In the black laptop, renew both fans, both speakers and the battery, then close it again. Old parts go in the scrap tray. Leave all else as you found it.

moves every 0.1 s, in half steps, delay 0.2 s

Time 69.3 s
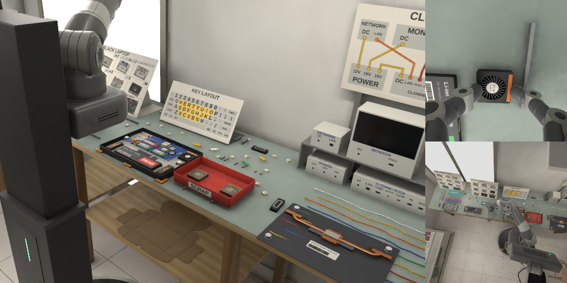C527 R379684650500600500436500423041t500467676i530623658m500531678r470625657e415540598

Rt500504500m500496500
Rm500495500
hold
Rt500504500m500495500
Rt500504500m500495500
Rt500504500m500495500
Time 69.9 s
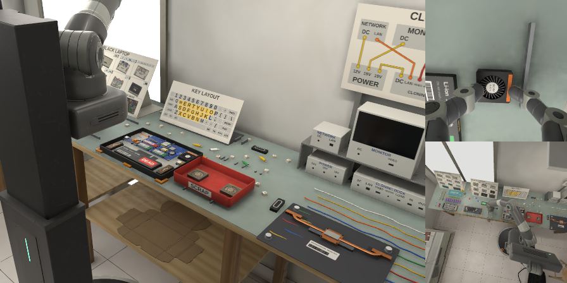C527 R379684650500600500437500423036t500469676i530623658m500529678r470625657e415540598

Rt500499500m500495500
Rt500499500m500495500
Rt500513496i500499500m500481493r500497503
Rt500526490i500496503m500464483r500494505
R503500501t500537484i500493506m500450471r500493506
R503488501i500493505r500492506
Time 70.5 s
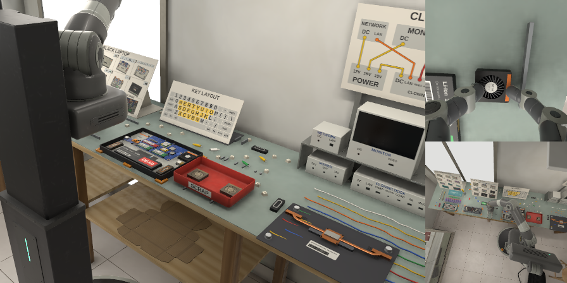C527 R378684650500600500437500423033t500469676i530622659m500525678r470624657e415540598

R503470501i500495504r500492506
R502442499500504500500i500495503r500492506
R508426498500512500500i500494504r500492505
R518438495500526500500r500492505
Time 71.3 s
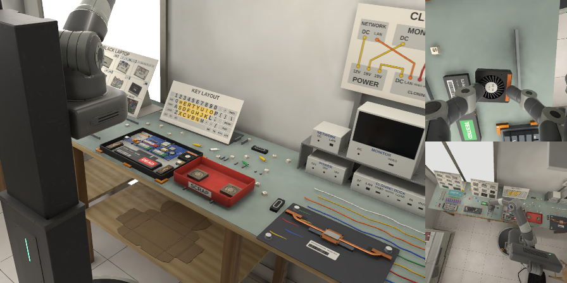C527 R382668649500600501422500437032t500470676i530606671m500525678r470606670e418526592

R539498488499560498500
R537500485500560500500
R536500487500560500500i500497501
R539500488500562500500i500495502r500499500
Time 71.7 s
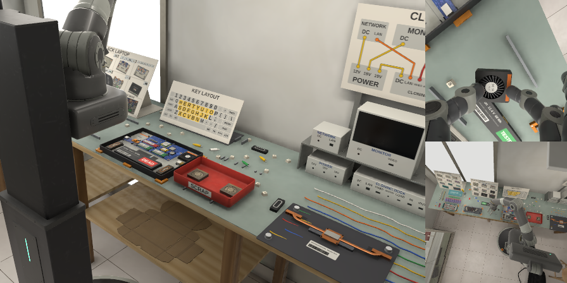C527 R389668647500600500404500473032t500470676i530603673m500525678r470598675e419522590

R539500488500562500500
R538498486500560500500i500495502r500499500
R536498487500560500500i500496502r500498500
R536500487500560500500e493490495
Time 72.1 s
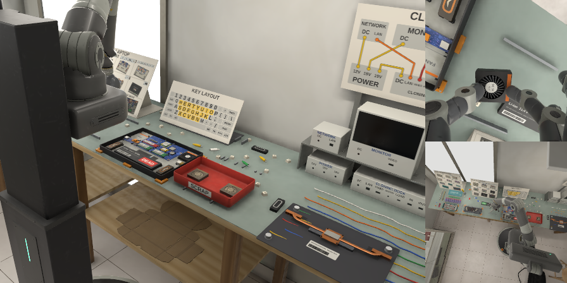C527 R398668644500600500402500521032t500470676i530599674m500525679r470596676e419519588

R538500486497560499500e493490495
R537498489500560500500e497492495
R539500488500560500500e499492494
R538500486500560500500
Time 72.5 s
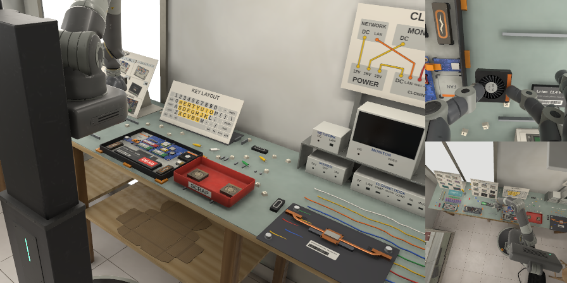C527 R407668640500600500427500568032t500470676i530595676m500525679r470594676e418516587

R536500487500560500500
R536500487500560500500
R539500488500560500500
R539498488500560500500
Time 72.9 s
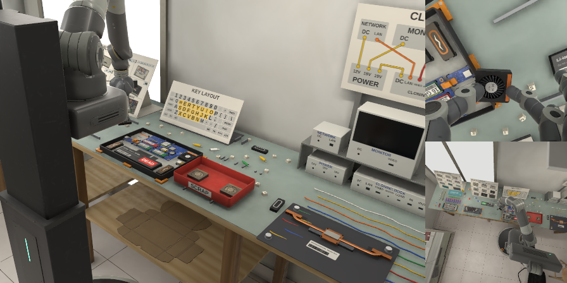C527 R416668638500600500466500594032t500470676i530595676m500525679r470594676e418515586

R536498487500560500500
R536500487500560500500
R537502489500560500500
R535508488500556500500
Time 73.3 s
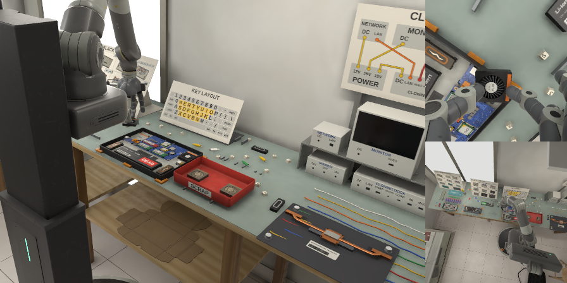C527 R424668635500600500513500599032t500470676i530595676m500525679r470594676e418513585

R530516488500548500500
R523528492500534500500
R514536497500520500500
R506530499
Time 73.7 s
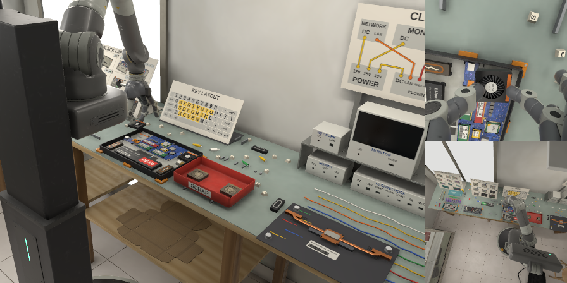C527 R432670633500600500554500584032t500470676i530595676m500525679r470594676e419514585

R500518500500502500500
hold
hold
R500500500
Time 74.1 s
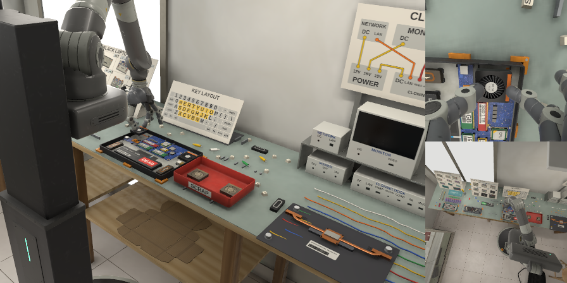C527 R433676632499600500562500579032t500470676i530595676m500525679r470594676e420519588

hold
R500502500501500497500
R500512500502500490500
R500522500501500486500
R498520501502500490500
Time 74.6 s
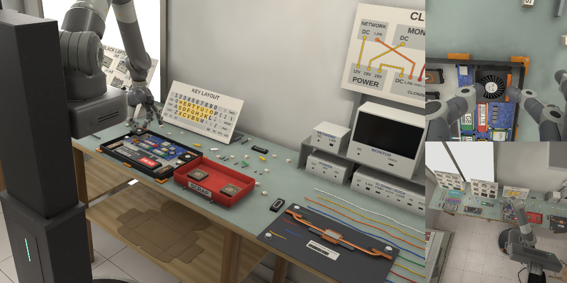C527 R433676632500600500562500579032t500470676i530595676m500525679r470594676e419520589

R500514500
R500506500
R496502502
R498502501504500503500
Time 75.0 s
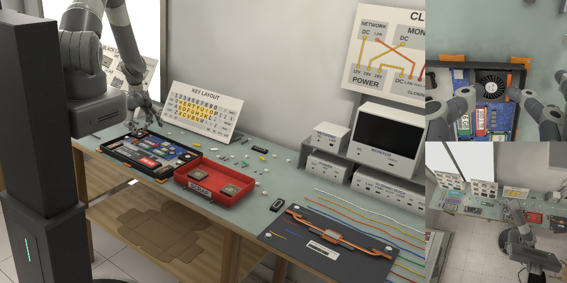C527 R433680632507600501562495579032t500470676i530595676m500525679r470594676e412523591

R501502497506500508500
R500502496
R500500496
R499504498496500505500
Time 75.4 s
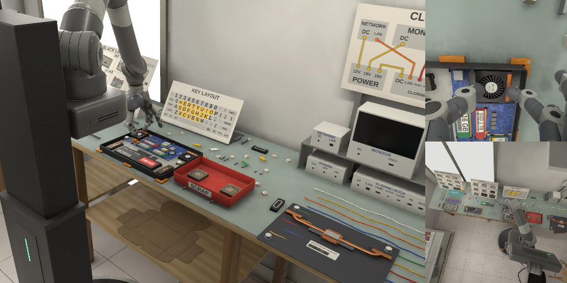C527 R433681632504600504562494579032t500470676i530595676m500526679r470594676e416522590

R501506502492500506500
R503504501494500506500
R503502501t500535484m500450471r500501500
Rt500527489i500508496m500461480r500508497
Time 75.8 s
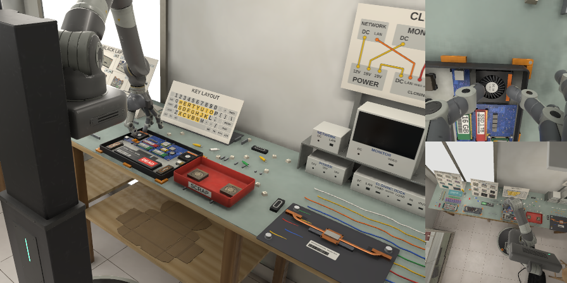C527 R433682632502600502562497579032t500471676i530595676m500526679r470594676e419523591

Rt500510496i500519490m500484493r500520489
Rt500498500i500522486m500502499r500523487
Rt500496500i500520486m500505499r500519487
Rt500496500i500512490m500506500r500514489
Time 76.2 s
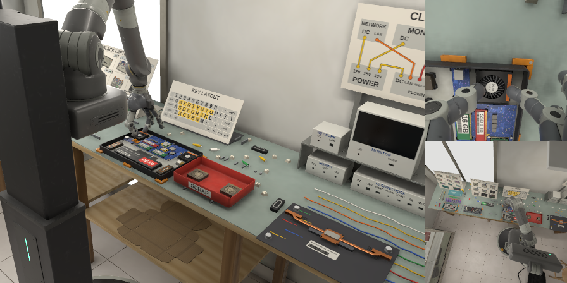C527 R434682632500600500562499579032t500470676i530599675m500526679r470599674e420524591

Rt500496500i500510491m500505500
Rt500497500i500508493m500502500
Rt500497500i500505496
Ri500505496m500499500
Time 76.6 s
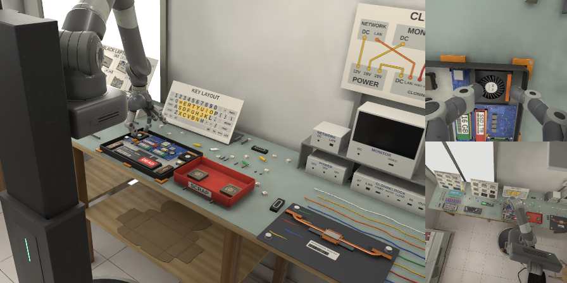C527 R434682632500600500562500579040t500468676i530620661m500531678r470623658e420524591

Ri500501498
hold
Rt500500501i500501499
R500498500t500494500i500505496m500506500
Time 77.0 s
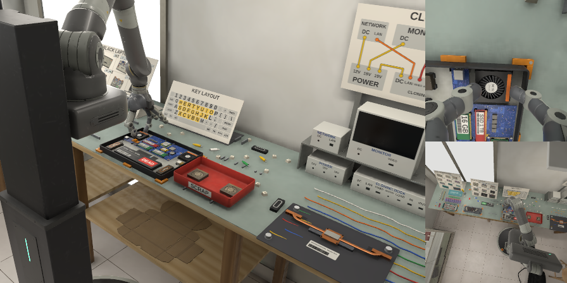C527 R434682632500600500562500579042t500465676i530624657m500531678r470624657e420524591

R500484500t500493500i500505496
R499472498t500493500m500506500
R491470487t500498500
R478476471
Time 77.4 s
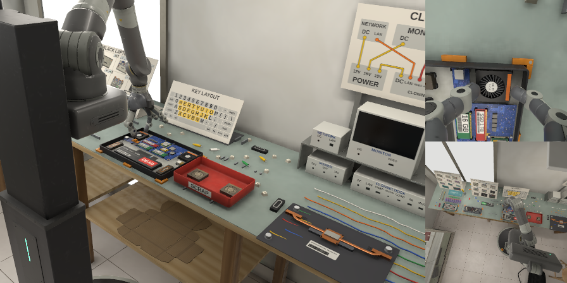C527 R434681632500600500562500579049t500462676i530624657m500535678r470624657e420523590

R460486451t500501500
R444496433
R435500421t500501500
R435500421
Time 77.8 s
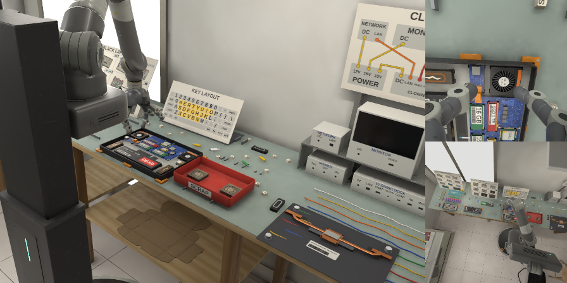C527 R429676626500600501562499579054t500460676i530624658m500537678r470625657e417516587

R446502433
R463508452
R479520473498500501500
R492532489
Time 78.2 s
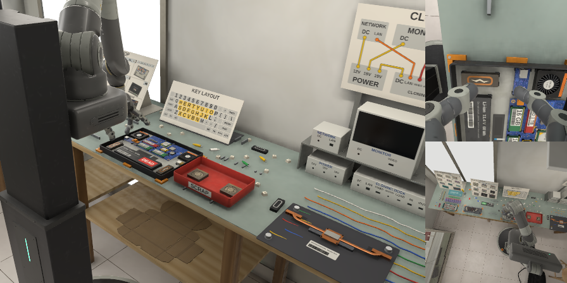C527 R415676610500600501562499579054t500460676i530624658m500537678r470625657e410511583

R498530496
R500518500
R500506500
R500502500
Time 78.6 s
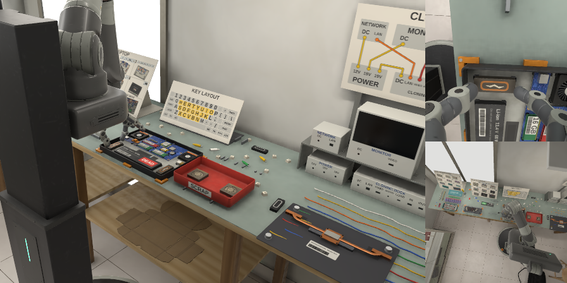C527 R412681606500600500562500579054t500460676i530624658m500537678r470624657e409515586

hold
hold
Rt500504500i500501499m500496500
Rt500505500m500495500
Rt500505500
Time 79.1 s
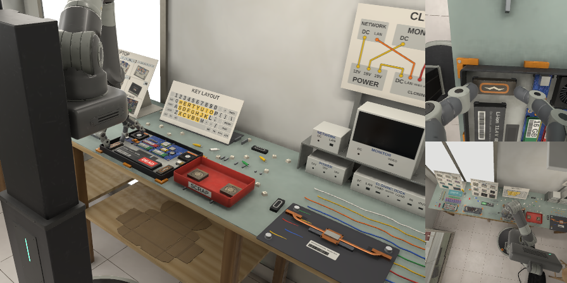C527 R412682606500600500562500579054t500460676i530624658m500537678r470625657e410516586

Rt500505500m500495500
Rt500505500m500495500
Rt500505500
Rt500501500m500499500
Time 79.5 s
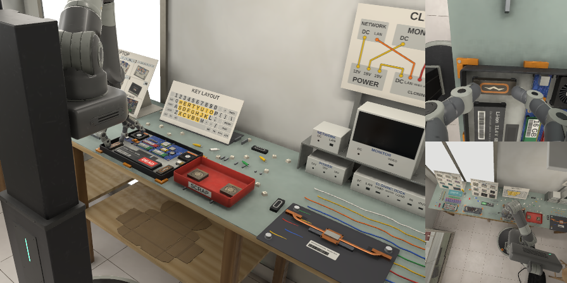C527 R412682606500600500562500579045t500465676i530623659m500533678r470625657e410516586

Rt500513496i500500499m500480494r500497503
Rt500526491i500497503m500461484r500493506
Rt500536485i500493506m500448474
Ri500492506r500492506
R500490500i500492506r500492506
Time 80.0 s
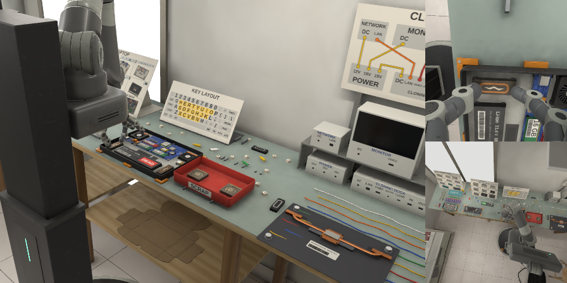C527 R412682606500600500562500579044t500466676i530620661m500533678r470622659e410516586

R501472497i500493505r500492506
R506450494i500493504r500492505
R516436492i500494504r500492505
R534448479i500495503r500492505
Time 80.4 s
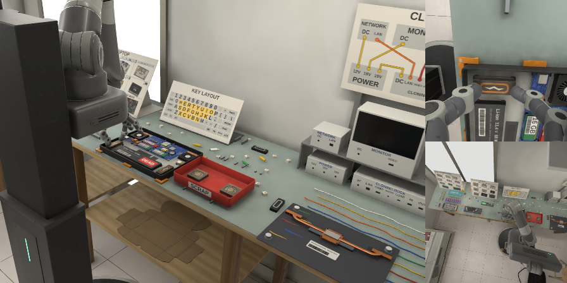C527 R412679606500600500562500579043t500466676i530611668m500533678r470613666e409513584

R556468468i500494503r500492505
R572486457i500496502r500492504
R585496450i500496502
R590500448i500496502r500496502
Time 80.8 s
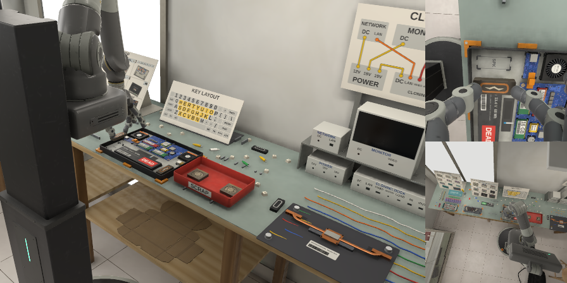C527 R419668601500600501562500579043t500466676i530604672m500533678r470603672e414503577

R592500447r500496502
R591500445
R589500446i500497501
R587500447
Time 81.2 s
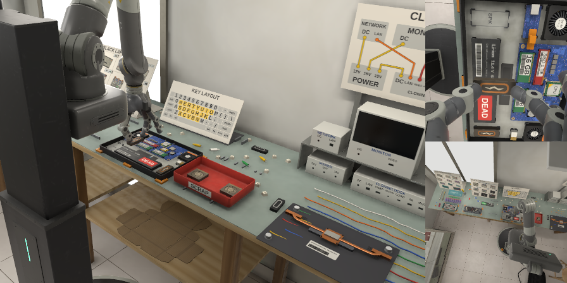C527 R436668591500600500562500579043t500466676i530600674m500533678r470597675e433501573

R590500448
R589500446i500498501
R589500446
R590500448
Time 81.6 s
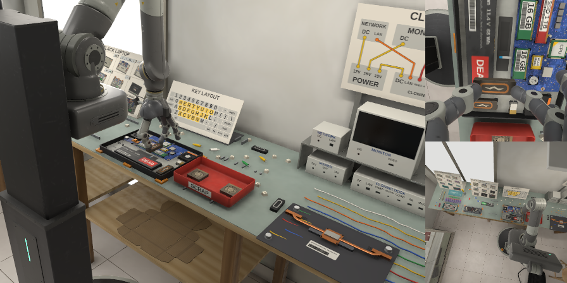C527 R459668578500600500561500579043t500466676i530596676m500533678r470595677e451501565

R590500448
R590500448
R589500446
R589498446
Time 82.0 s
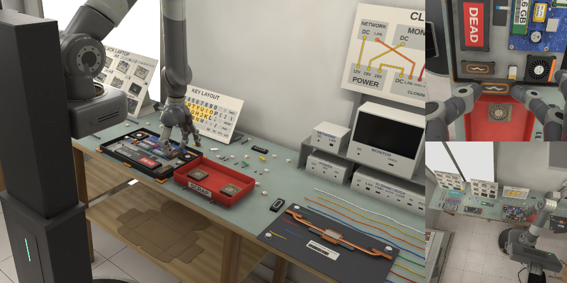C527 R476668567500600500562500579043t500466676i530595677m500533678r470595677e466501553

R588498448
R578500454
R565500461
R545500474499500498500
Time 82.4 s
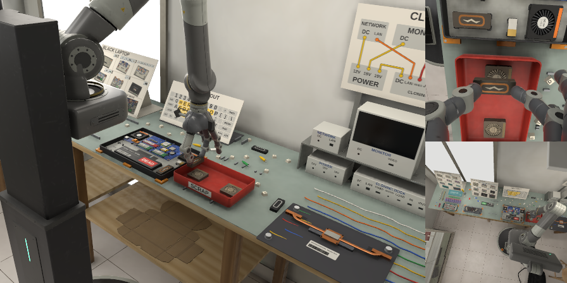C527 R499668554500600500561500579043t500466676i530594677m500533678r470595677e478503539

R527500483
R512500493
hold
hold
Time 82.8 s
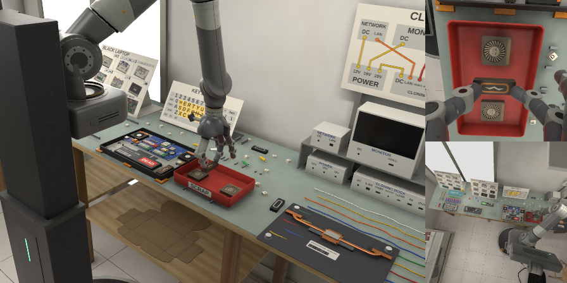C527 R509668548500600500561500579043t500466676i530594677m500533678r470595677e483505533

hold
hold
R500516500
R500536500
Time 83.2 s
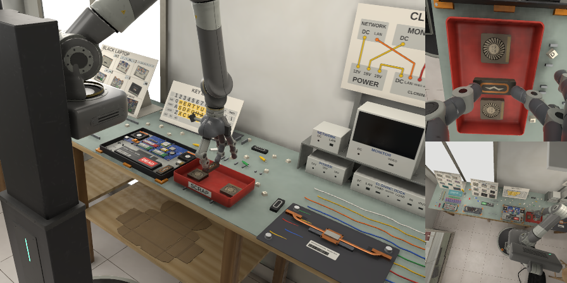C527 R510668547500600500562500579043t500466676i530594677m500533678r470595677e483505533

R500552500
R500554500
R500542500
R500524500t500535485m500449474
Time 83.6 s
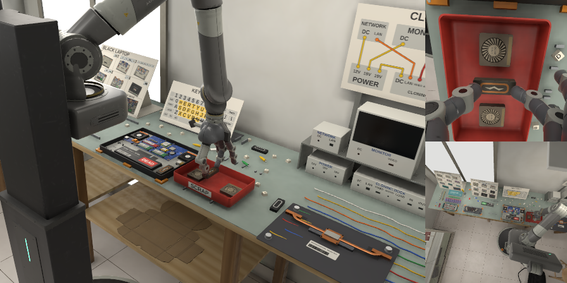C527 R510675547500600500562500579043t500466676i530594677m500533678r470595677e487510535

R500510500t500526490i500508496m500460483r500508496
Rt500509497i500517491m500484495r500517491
Rt500496500i500528482m500502500r500528482
Rt500494500m500505500r500522484
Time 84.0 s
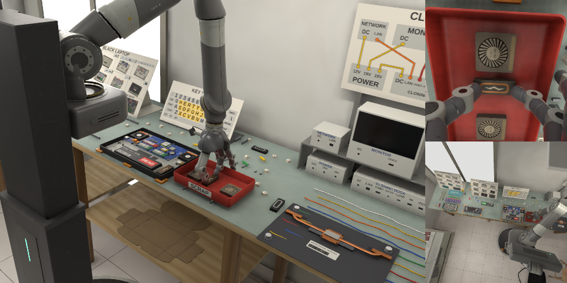C527 R510681547500600500562500579043t500466676i530596676m500533678r470596676e490516537

Rt500493500i500512491m500506500r500512491
Rt500495500i500505495m500505500r500505495
Rt500498500m500501500
hold
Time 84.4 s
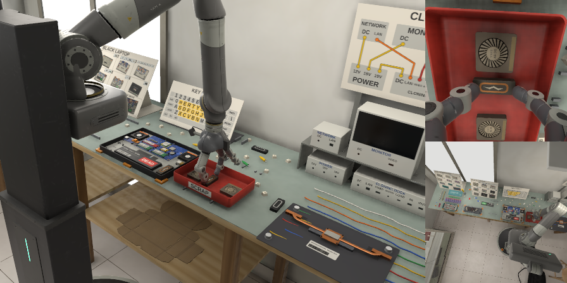C527 R510681547500600500562500579048t500463676i530621660m500535678r470621661e490516537

Rr500503497
Ri500501499r500503497
Rr500503497
Rr500503497
R500498500r500503497
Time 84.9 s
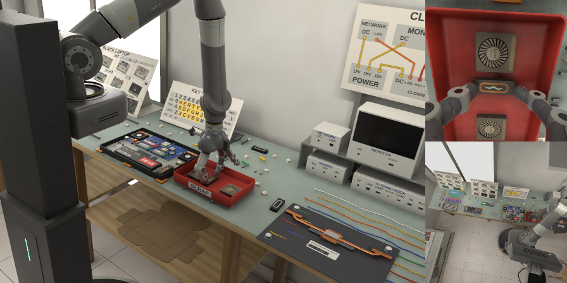C527 R510681547500600500562500579054t500460676i530624657m500537678r470619662e490516537

R500486500r500506494
R500472500
R501454502500502500500
R503446505500504500500
R515458519501512502500
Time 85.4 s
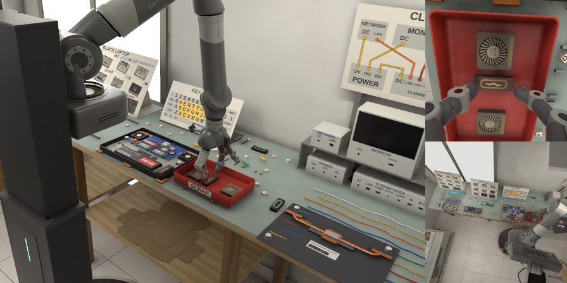C527 R510678547500600500562500579054t500460676i530624657m500537678r470618663e489513536

R530476539501524502500
R547492559498536501500
R556498572498546501500
R560500579500550500500
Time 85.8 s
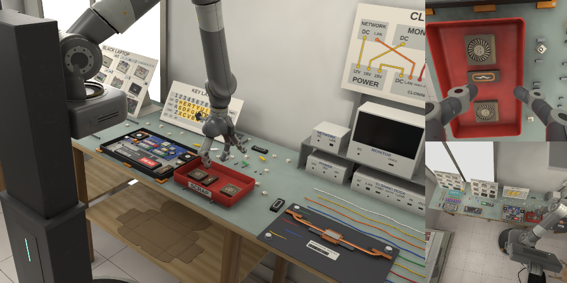C527 R515669553500600500572500569054t500460676i530624657m500537678r470619662e484507535

R564500582502550499500
R564500582500550500500
R564500582499552498500
R562500582501552497500
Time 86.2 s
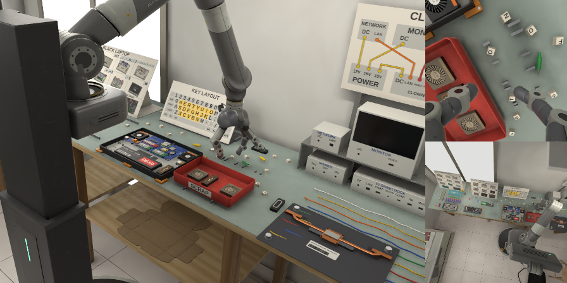C527 R527669569499600500591500541054t500460676i530624657m500537678r470619662e484514547

R564500582501550497500
R566500581501550497500
R564500582502550499500
R564500582502550499500
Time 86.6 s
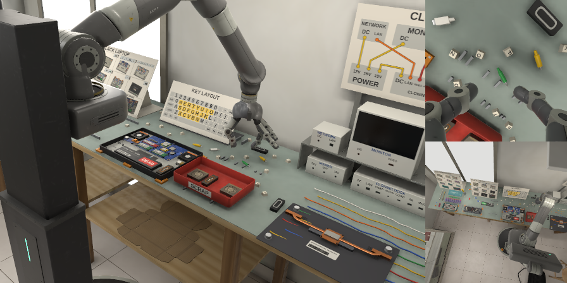C527 R541669587499600499600501502054t500460676i530624657m500537678r470619662e483525560

R565502579501550497500
R556506572501544497500
R546510561501536497500
R533512541501526497500
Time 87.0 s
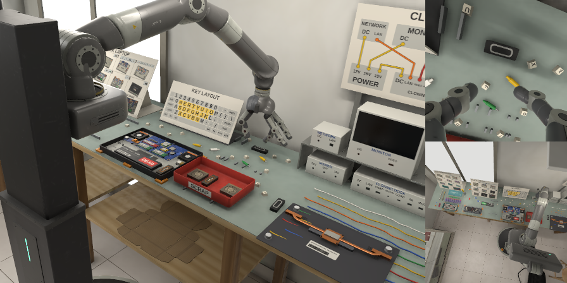C527 R557669607499600499591500458054t500460676i530624657m500537678r470619662e484543569

R521512523502514499500
R512506510502506499500
hold
hold
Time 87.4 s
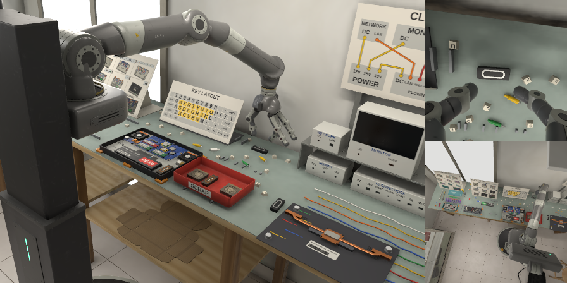C527 R563672615499600499582500443054t500460676i530624657m500537678r470619662e486560570

hold
R497516504502500499500
R496534505
R496550502
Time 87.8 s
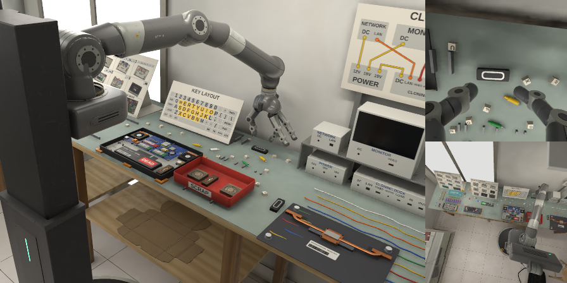C527 R563672615500600500582500443054t500460676i530624657m500537678r470619662e487560570

R501552502
R500540500
R500524500
R500510500
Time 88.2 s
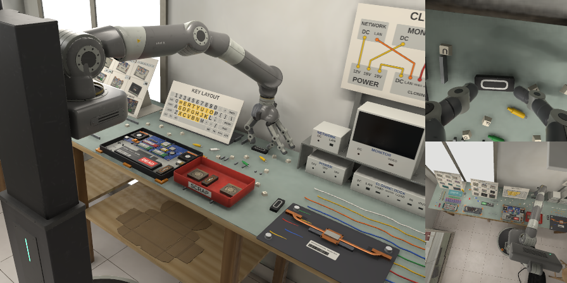C527 R563683616500600500582500443054t500460676i530624657m500537678r470619662e487568570

hold
R500500500500502500500
Rt500501500
hold
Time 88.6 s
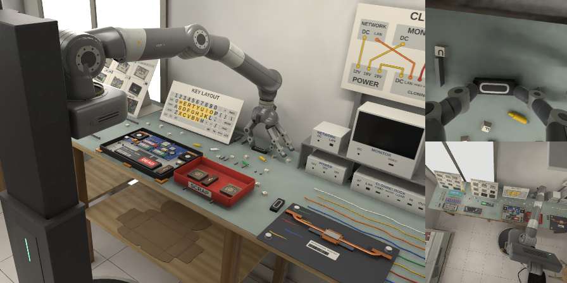C527 R563685616500600500582500443054t500460676i530624657m500537678r470619662e488571570

Rt500504500m500496500
Rt500505500m500495500
Rm500495500
Rt500505500m500495500
Rt500505500m500495500
Rt500505500m500495500
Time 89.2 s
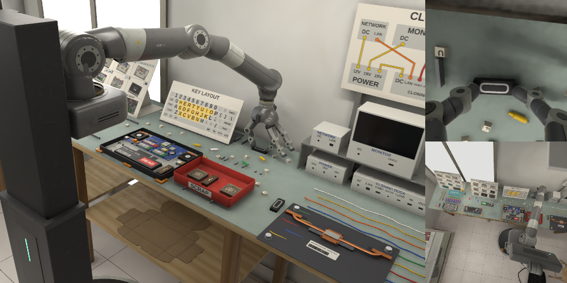C527 R563684616500600500582500442048t500464676i530624657m500535678r470619662e488571570

Rt500499500m500495500
Rt500506498i500499501m500490497r500505495
Rt500520494i500496504m500470489r500502498
Rt500533488i500493506m500454478r500499501
R500502500t500536485i500492506m500448473r500495504
R500490500i500492506r500494504
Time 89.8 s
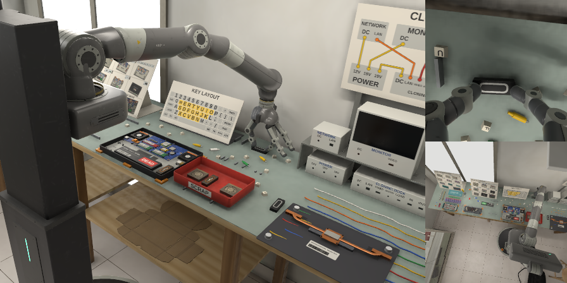C527 R563684616500600500582500442044t500465676i530624658m500532678r470618663e488571570

R497472499i500492506r500494504
R494444501500498500500i500492505r500495504
R484428500500494500500i500492505r500492505
R462436497500488500500i500492505
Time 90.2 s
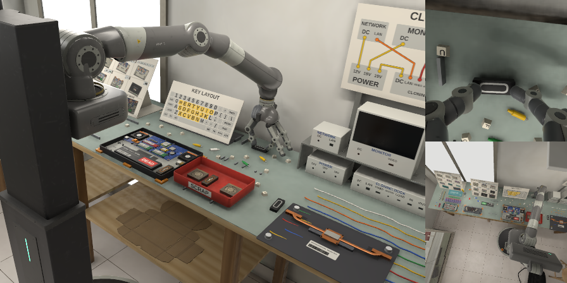C527 R563682616500600500582500442043t500465676i530614665m500532678r470611668e487568570

R439456496498482501500i500492505r500496502
R416476495498476501500i500492505r500497502
R400492495498472501500i500491504r500496502
R393498491498470501500
